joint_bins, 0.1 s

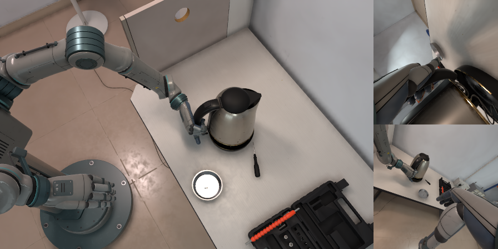R joints 147 39 64 124 85 65 -143, 433 0 329, 0 0 -100, 89 46 0, 93, tips 15 -10 122, 21 103 119, 4 105 123, -13 105 119, -28 101 98. L joints 116 21 -17 90 -85 82 -87, 658 344 103, 97 14 -18, -12 99 13, 0, tips 67 -95 78, 21 -34 70, 5 -28 60, -11 -27 59, -28 -39 71. Torso joints 762. Camera 757 -51 1079, -18 36 -92, 95 32 -6

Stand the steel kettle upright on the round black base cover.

128 128 128 128 128 128 128 255 128 128 128 128 128 128 128 128 128 128 128 128 128 128 128 125 127 129 127 132 126 126 0 128 128 128 128 128 128 128 128 128 128 128 128 128 128 128 128
